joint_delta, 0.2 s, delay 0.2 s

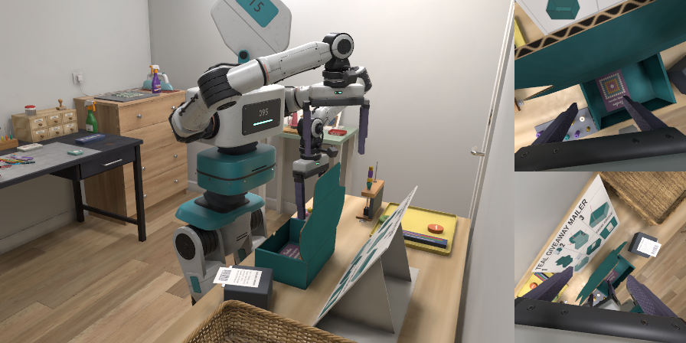R joints 120 28 -91 80 -66 104 -75, 480 -133 391, 4 3 -100, -75 -65 -5, 128. L joints 112 7 -110 110 100 -68 94, 362 -16 151, 10 0 -99, -5 -100 -1, 108. Torso joints 386. Base. Camera 973 -1104 691, -58 75 -32, 79 61 2

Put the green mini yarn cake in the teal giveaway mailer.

L490718510576556452094495 B500500500
